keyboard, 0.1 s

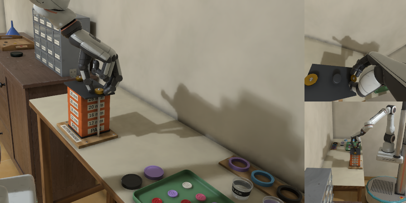R -147 335 908, 0 100 0, 99 0 14, 26, tips 22 43 176, 35 88 178, 9 92 178, -14 59 80, -31 59 72. Base. Camera 1331, 3 38 93, 100 -9 0

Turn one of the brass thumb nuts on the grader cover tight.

> z12 thumb -1 -1 0 index 0 2 0 ring 0 -1 3 little 0 -1 1
